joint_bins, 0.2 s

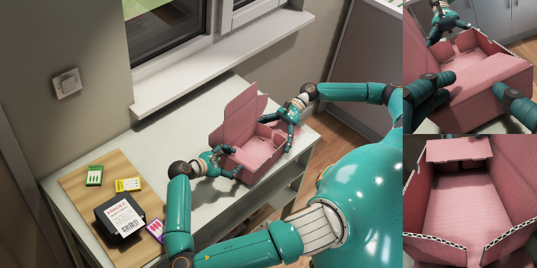R joints 55 65 -43 99 135 -52 9, 464 -95 48, -5 93 -37, 100 5 -1, 126, tips 0 -82 142, 12 81 143, -12 77 145. L joints 51 65 -29 106 127 -60 2, 447 106 102, -8 -92 -39, -93 21 -31, 43, tips 0 34 145, 12 -23 146, -12 -30 147. Torso joints 411. Base. Camera -142 800 1242, 49 -45 -75, -66 -75 2

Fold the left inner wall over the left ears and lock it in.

129 129 128 129 127 129 129 254 128 128 128 128 128 128 128 128 128 117 124 130 124 147 137 127 22 128 124 127 128 130 127 128 131 127 128 128 128 128
